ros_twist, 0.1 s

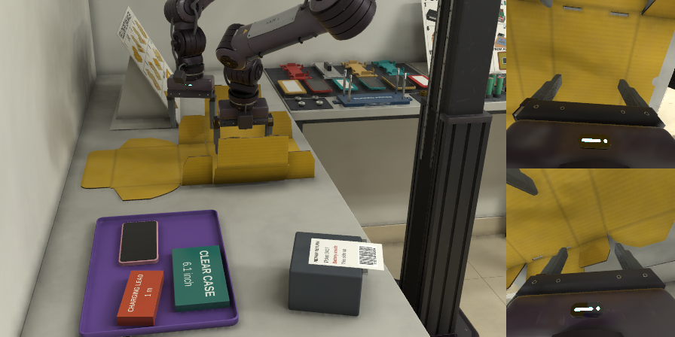R 526 -127 60, -1 1 -100, 97 -25 -1, 90. L 415 -2 40, -1 -20 -98, -100 -1 1, 108. Base. Camera 580 1328 594, -13 -90 -42, -99 14 0

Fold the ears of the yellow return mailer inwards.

right_twist: {linear: {x: -0.004, y: 0.008, z: -0.005}, angular: {x: 0.00, y: 0.00, z: 0.00}}
right_gripper: {position: 0.090}
left_twist: {linear: {x: 0.007, y: 0.005, z: -0.063}, angular: {x: 0.00, y: 0.00, z: 0.00}}
left_gripper: {position: 0.108}
cmd_vel: {linear: {x: 0.000, y: 0.000}, angular: {z: 0.00}}
